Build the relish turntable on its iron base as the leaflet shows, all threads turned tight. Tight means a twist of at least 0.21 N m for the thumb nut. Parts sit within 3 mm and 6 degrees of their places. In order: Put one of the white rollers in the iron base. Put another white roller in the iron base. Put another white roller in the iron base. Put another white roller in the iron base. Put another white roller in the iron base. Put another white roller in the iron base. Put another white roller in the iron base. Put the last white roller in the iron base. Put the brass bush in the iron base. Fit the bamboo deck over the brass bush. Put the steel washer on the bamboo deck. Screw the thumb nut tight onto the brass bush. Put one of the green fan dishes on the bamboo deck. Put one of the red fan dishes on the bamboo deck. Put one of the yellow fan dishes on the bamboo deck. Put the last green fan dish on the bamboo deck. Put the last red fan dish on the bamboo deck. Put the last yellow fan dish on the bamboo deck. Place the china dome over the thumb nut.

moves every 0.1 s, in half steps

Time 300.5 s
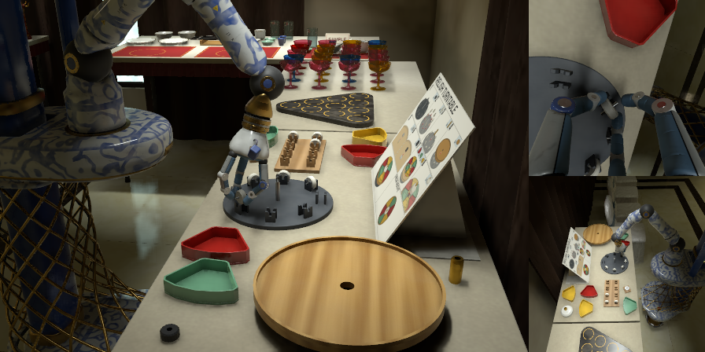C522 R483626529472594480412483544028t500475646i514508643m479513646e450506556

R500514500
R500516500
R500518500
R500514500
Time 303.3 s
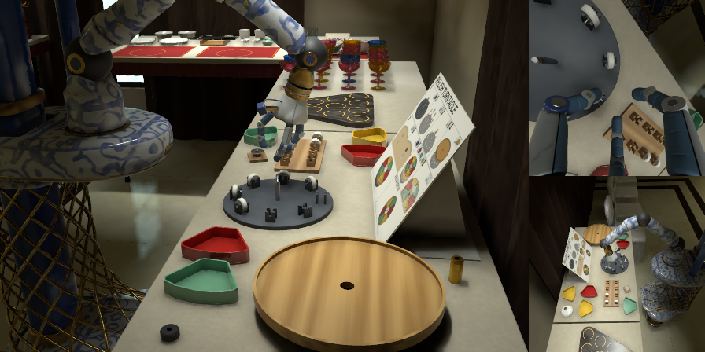C522 R508616576469594516500483599050t500467646i528517647m472517647e459511570

R551502603502572500500
R551502605502572498500
R551500603500572498500
R551500603500572498500e508500551
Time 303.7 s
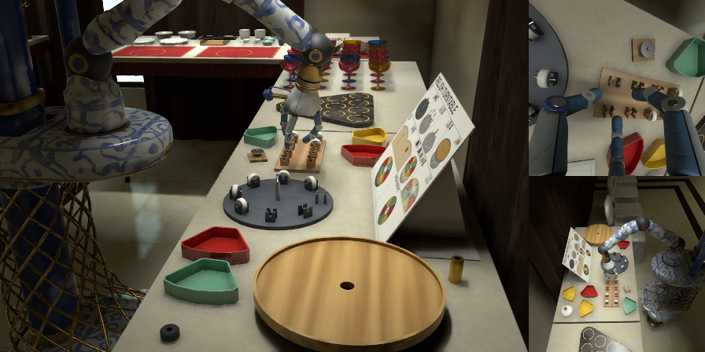C522 R519616599482594529550484585050t500467646i528517647m472517647e462513578

R553502605502574498500
R551502605502572498500
R549508602500570498500
R545516592500564498500
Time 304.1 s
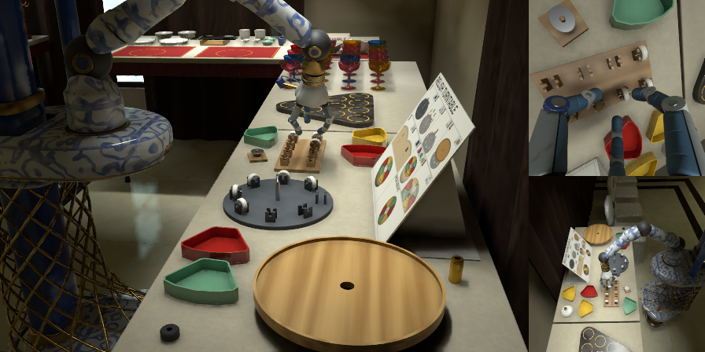C522 R530617619497594534583484553050t500467646i528517647m472517647e464514591

R533526568500548498500
R520532537500528498500
R511522517500514498500
R503508504
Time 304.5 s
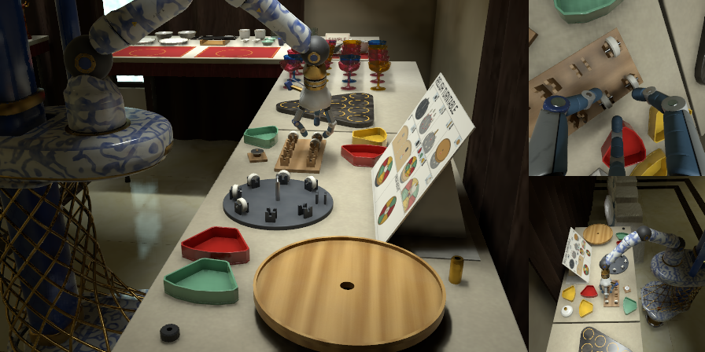C522 R535623629506594533594484530050t500467646i528517647m472517647e466517598

hold
hold
R500516500
R502532500
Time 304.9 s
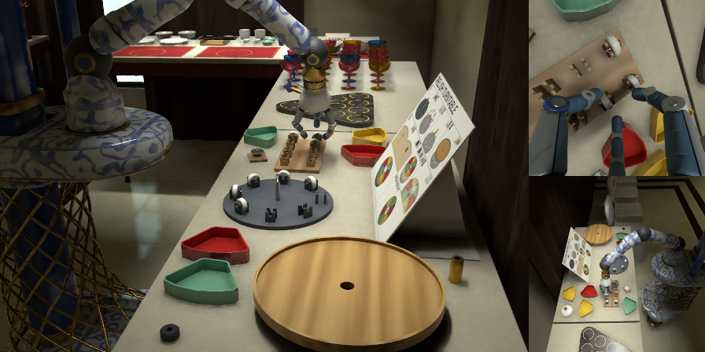C522 R535625629506594533594483531050t500467646i528517647m472517647e466518598

R502538500
R500534500
R500520500
hold
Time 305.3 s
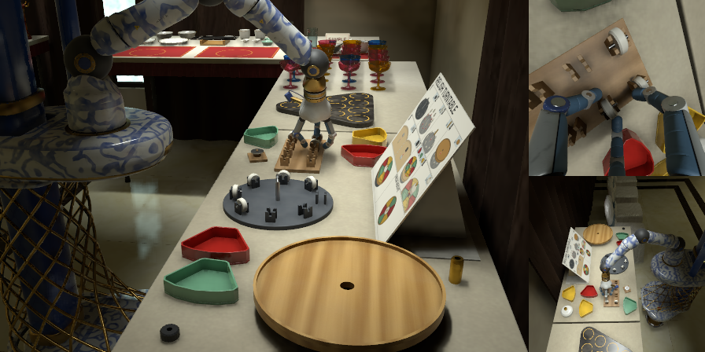C522 R535631629506594533594483531050t500467646i528517647m472517647e468522597

hold
Rt500502500i498499500m503498500
R500500500t500508500i496497500m505497500
Rt500505500
Rt500505500i496497500m505497500
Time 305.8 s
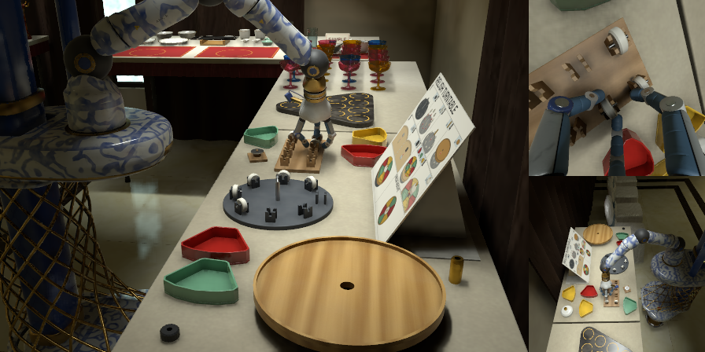C522 R535631629506594533594483531041t500473646i526515647m475515647e468522597

Rt500504500i495498500m505497500
Ri495498500
Rt500502499i497499499m503497498
Rt500505497i495497497m507495496
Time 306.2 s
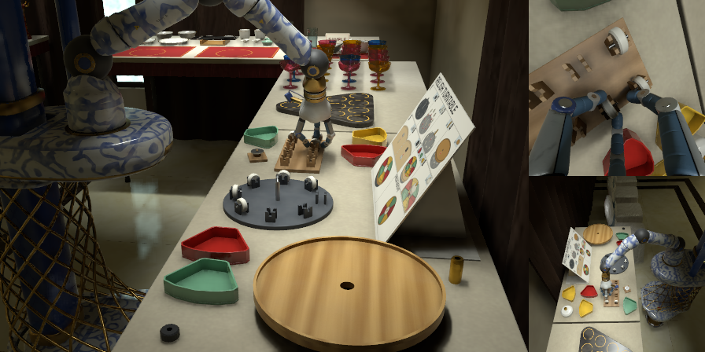C522 R535631629506594533594483531035t500474647i521512647m478513647e468522597

Rt500507497i494496496m509494495
Rt500508497i494496497m509494496
Rm507493497
hold
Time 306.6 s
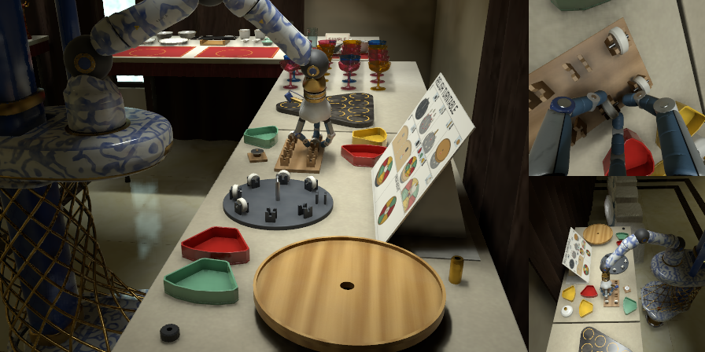C522 R535631629506594533594483531028t500475646i515508643m480513646e468522597

Rt500507498
hold
hold
R500472500
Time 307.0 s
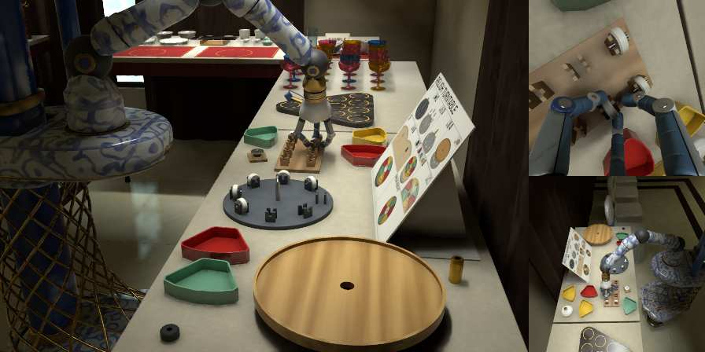C522 R535631629506594533594483531028t500475646i514508643m480513646e468522597

R499446494500502500500
R497434468500516500500
R498436438500532500500m506491497
R497454407500546500500
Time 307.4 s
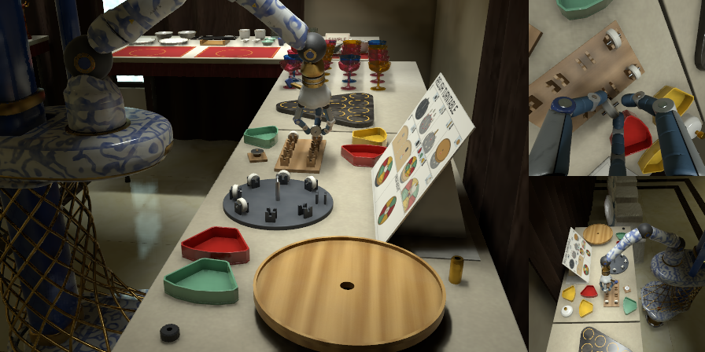C522 R535618622511594532597483519027t500475646i514508643m481514646e462512595

R496476387500556500500
R497490379500562500500
R497496377500564502500e480478477
R497500377500564502500e485484482
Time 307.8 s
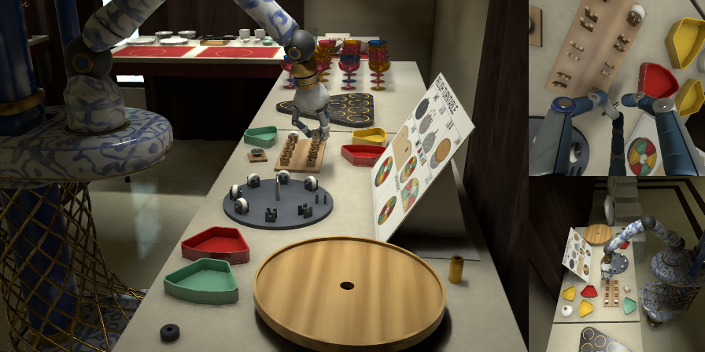C522 R535615597524594525595483474027t500475646i514508643m481513646e457505588

R497500379498562500500
R497500379498562500500m505490497
R497500379498562500500
R497502379498562500500
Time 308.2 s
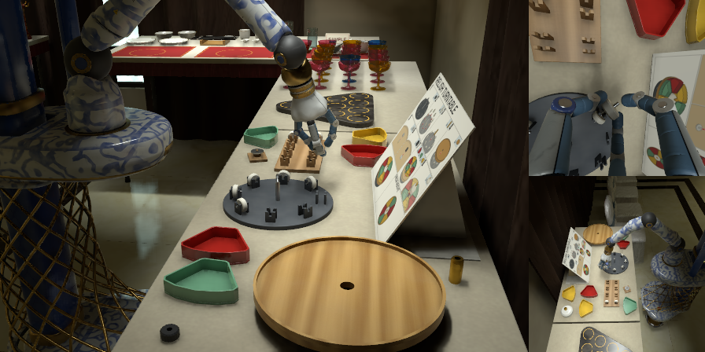C522 R534615570532594512573483434027t500475646i514508643m480513646e455503584

R499506381498562500500
R500516387500560500500
R500528397498554498500
R499540429498538498500
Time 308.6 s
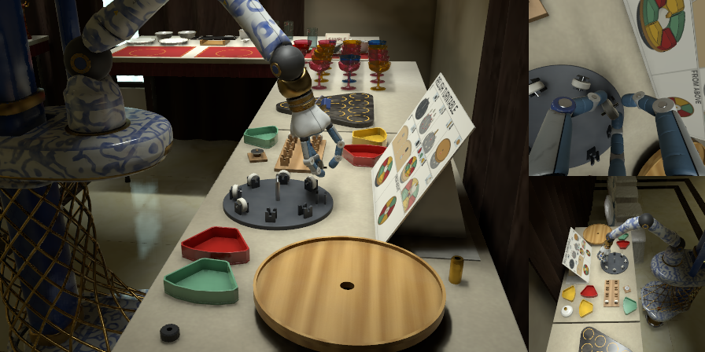C522 R533618544534594497537483409027t500475646i514508643m480513646e459508580

R498542464498520500500
R500528486
hold
hold
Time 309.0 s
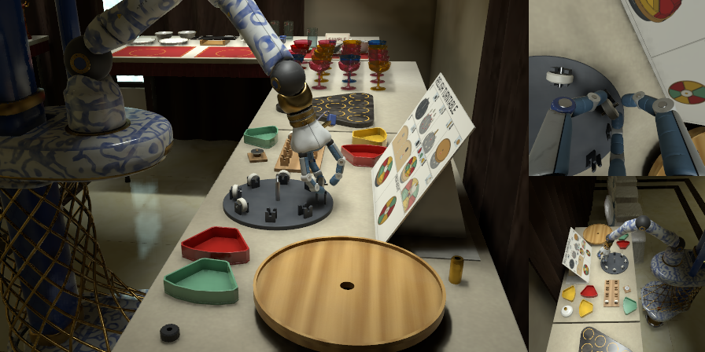C522 R533624539533594493529483406027t500475646i514508643m480513646e462512579

R498498502500500500500
R500500502
R503506504501498504500
R503512506501496506500
